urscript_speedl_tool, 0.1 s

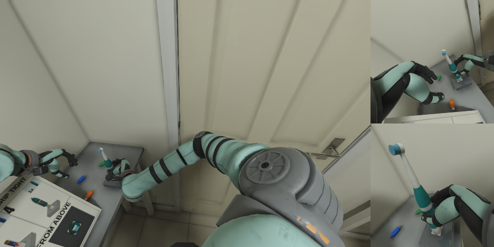R -317 572 381, -89 44 15, 17 1 99, 20, tips 13 22 104, 19 54 105, 4 56 105. L -383 443 289, 17 99 1, 11 -1 -99, 33, tips 13 -17 104, 21 -62 106, 5 -62 106. Base. Camera 676, 0 64 77, 100 -1 0

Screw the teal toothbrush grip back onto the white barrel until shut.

speedl(in_tool([-0.001, -0.002, 0.006, -1.21, -0.01, 0.55]), a=5) # right
rq_move(237) # right
set_thumb([0.000, 0.000, 0.000]) # right
set_index([0.000, 0.000, 0.000]) # right
set_middle([0.000, 0.000, 0.000]) # right
speedl(in_tool([0.000, 0.000, 0.000, 0.00, 0.00, 0.00]), a=5) # left
rq_move(151) # left
set_thumb([0.000, 0.000, 0.000]) # left
set_index([0.000, 0.000, 0.000]) # left
set_middle([0.000, 0.000, 0.000]) # left
set_base([0.000, 0.000, 0.00])
